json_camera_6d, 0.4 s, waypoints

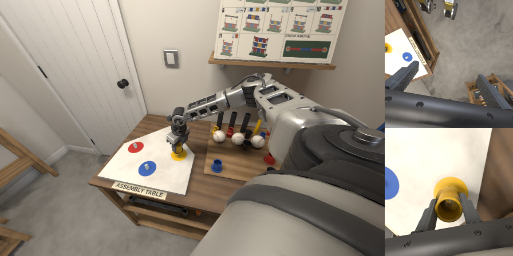R -76 97 664, -12 69 71, 62 -51 60, 41. L -302 26 -7, 0 76 64, -73 44 -52, 110. Base. Head -43 40. Camera 586, 0 -77 -64
{"right": {"position": [-0.076, 0.097, 0.664], "rotation": [-0.775, -0.515, 0.367, 0.620, -0.506, 0.600], "gripper": 0.041}, "left": {"position": [-0.302, 0.026, -0.007], "rotation": [0.683, 0.470, -0.559, -0.730, 0.441, -0.522], "gripper": 0.110}, "base": [0.000, 0.000, 0.000], "head": [-0.751, 0.699]}

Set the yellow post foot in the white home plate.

{"right": {"position": [-0.075, 0.103, 0.671], "rotation": [-0.776, -0.510, 0.371, 0.620, -0.511, 0.596], "gripper": 0.031}, "left": {"position": [-0.302, 0.026, -0.007], "rotation": [0.684, 0.470, -0.559, -0.730, 0.441, -0.522], "gripper": 0.110}, "base": [0.000, 0.000, 0.000], "head": [-0.749, 0.699]}
